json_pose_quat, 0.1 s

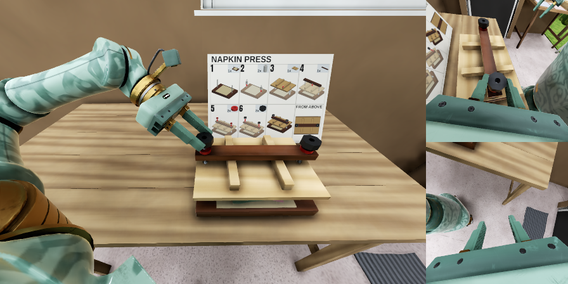R 363 -341 148, 34 25 -91, 87 -45 20, 50. L 416 201 160, 20 -77 -61, -97 -26 1, 36. Base. Head 34 41. Camera 233 48 357, 62 43 -66, 57 -82 0
{"right": {"position": [0.363, -0.341, 0.148], "rotation": [0.015, -0.823, -0.526, -0.215], "gripper": 0.050}, "left": {"position": [0.416, 0.201, 0.160], "rotation": [0.274, 0.712, -0.543, 0.350], "gripper": 0.036}, "base": [0.000, 0.000, 0.000], "head": [0.601, 0.720]}

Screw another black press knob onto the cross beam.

{"left": {"position": [0.416, 0.200, 0.158], "gripper": 0.026}, "head": [0.598, 0.721]}
